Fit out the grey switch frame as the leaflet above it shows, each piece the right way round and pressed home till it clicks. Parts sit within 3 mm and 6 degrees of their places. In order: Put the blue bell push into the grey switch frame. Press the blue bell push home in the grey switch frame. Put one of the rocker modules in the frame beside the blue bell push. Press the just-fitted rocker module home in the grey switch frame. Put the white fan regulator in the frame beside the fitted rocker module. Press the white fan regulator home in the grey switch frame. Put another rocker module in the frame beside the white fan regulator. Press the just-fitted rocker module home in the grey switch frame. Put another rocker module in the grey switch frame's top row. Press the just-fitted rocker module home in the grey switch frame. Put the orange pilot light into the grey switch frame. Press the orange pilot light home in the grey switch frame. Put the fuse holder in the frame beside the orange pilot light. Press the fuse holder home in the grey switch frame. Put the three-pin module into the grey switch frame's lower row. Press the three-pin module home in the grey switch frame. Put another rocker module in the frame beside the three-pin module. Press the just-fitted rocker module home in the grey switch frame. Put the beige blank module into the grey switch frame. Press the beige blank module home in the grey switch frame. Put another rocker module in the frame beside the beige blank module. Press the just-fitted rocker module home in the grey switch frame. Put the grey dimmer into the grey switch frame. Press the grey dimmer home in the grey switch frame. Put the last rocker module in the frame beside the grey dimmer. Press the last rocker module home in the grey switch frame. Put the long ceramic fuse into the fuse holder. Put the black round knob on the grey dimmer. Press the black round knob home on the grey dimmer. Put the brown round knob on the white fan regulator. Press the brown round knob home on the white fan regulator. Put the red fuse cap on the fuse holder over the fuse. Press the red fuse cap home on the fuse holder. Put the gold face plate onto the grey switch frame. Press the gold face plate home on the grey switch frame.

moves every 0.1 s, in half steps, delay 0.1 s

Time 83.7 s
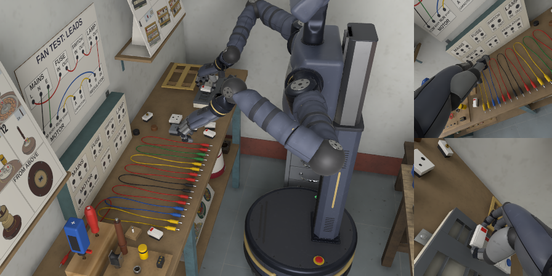C539 R487769676495598519403491524026t516518624i515573626m507545563r490542556l478541551e546702733 L486718523500600500599500484000t564404580i523420605m505416611r487422606l469431591e569693468

R502508501
R501504498
R501502496
R502500497497502500500
R502500501493502500500
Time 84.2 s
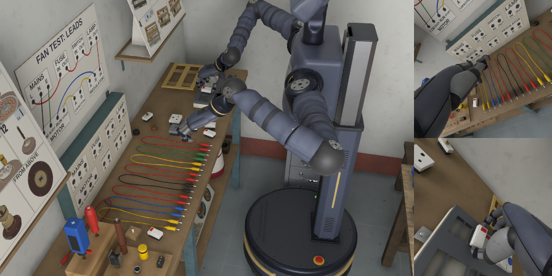C539 R488770677496598519403491524026t516518624i515573626m507545563r490542556l478541551e547702733 L486718523500600500599500484000t564404580i523420605m505416611r487422606l469431591e569693468

R499504504485500497500
R499506509477500494500
R499508512476500492500
R497510510481500496500t501510498i501490498
R499508504t500503500i500496500
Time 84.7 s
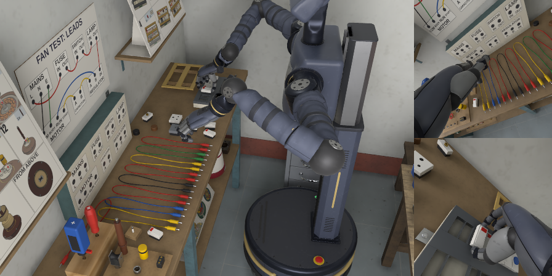C539 R488772678500600503403499526026t515518624i515573626m507545563r490542556l478541551e554703737 L486718523500600500599500484000t564404580i523420605m505416611r487422606l469431591e569693468

R500506500t499499500i500501500
Rt499498500i500502500
Rt500497500i501503500
Rt500496500i500504500
Rt500496500i500506500m500499505r500500503l500500503
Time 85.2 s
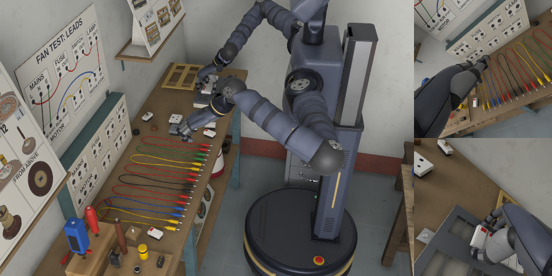C539 R488773678500600499403500526029t515516624i515575626m507545563r490542556l478541551e556704738 L486718523500600500599500484000t564404580i523420605m505416611r487422606l469431591e569693468

Rt500498500m500498507r500499504l500499503
R500496500i500502500m500498508r500498507l501498506
R500488500501500498500m500500506l500499504
R503478500501500496500m500501504r500500504
R510470497499500492500m500501503r500500502l500500502
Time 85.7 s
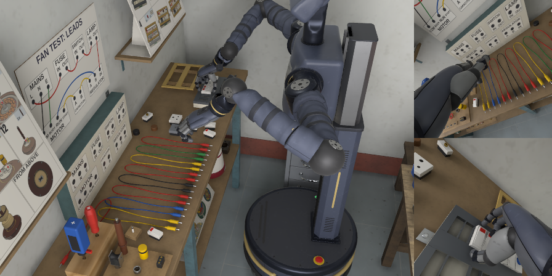C539 R488772678500600500403500526034t515512624i515581626m507543571r490540563l479540556e556703738 L486718523500600500599500484000t564404580i523420605m505416611r487422606l469431591e569693468

R521472495497500488500r500500502e506476502
R536486494496500482500
R538502495497500483500l501500501
R521512498499500492500r500500501
R506520499
